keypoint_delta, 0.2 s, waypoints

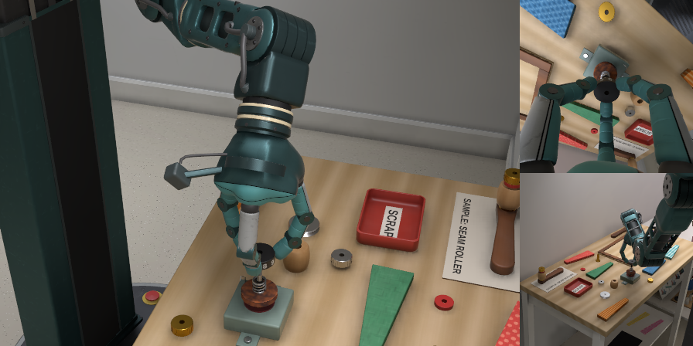R 1 604 733, 0 100 0, 26 0 97, 30, tips 0 -23 153, 20 11 153, -20 12 153. Base. Camera 707, 0 56 83, 100 0 0

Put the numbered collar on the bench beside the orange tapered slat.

R500484508503501514495501486t500510497i490494496m509495497 B500500500
